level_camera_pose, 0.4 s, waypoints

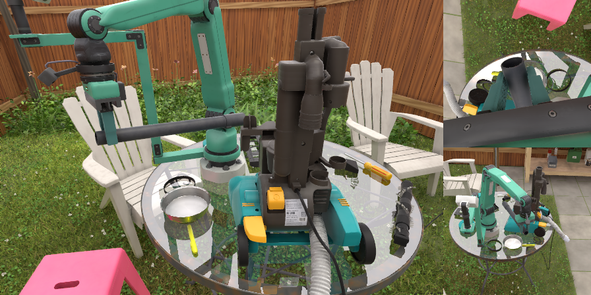R -253 206 511, -3 100 -4, -58 2 81, 30. Camera 502, -2 43 90, 100 4 0
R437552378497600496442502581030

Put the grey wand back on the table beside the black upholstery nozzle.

R464551392500600501446499584000
